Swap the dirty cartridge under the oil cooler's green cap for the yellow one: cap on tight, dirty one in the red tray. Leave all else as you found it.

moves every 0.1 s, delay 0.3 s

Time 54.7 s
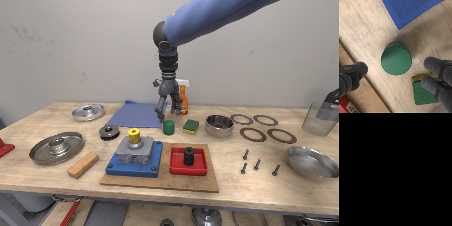C528 R501581397500600500561500579080t500448677i515550678m485550678e579458322

R499522499t500515497i500487498m500487498
R498518498t500506500i500493500m500493500
R499510498t500510501i500488501m500489501
R499503499t500503500i500497500m500497500
Rt500517496i500487498m500488498
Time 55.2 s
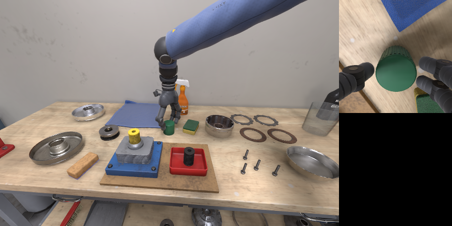C528 R501594397500600499561501579056t500461675i515540677m485539677e580464327

Rt500529490i500479494m500479494
Rt500532488i500476493m500476493
Rt500533488i500473492m500473492
hold
Ri500472492
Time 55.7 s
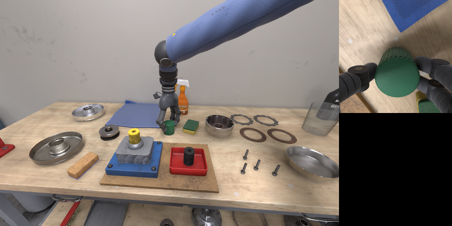C528 R501596397500600500561500579048t500465676i515536678m485536678e580466329

R499497500
R499488499
R499477499
R499462499e495482484
R499451499
R498445498
R497445497500499500500
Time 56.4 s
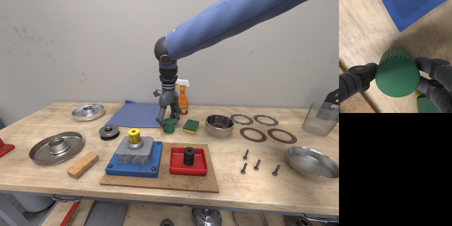C528 R501591397500600500561500579047t500466676i515536678m485535678e580463326

R495447493500497499500
R491449488500495499500
R484457476500491499500
R479468466500487500500
R475481459499484500500
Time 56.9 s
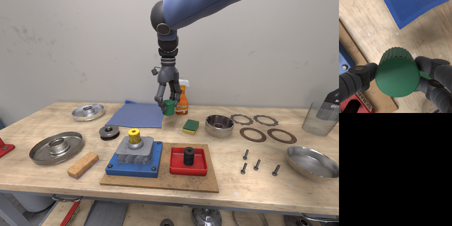C528 R500564396500600500559500581047t500466676i515536678m485535678e577451314

R472492456499483500500
R470498454499482500500
R471499454500482500500
R471499454500482500500
R471500454499481500500
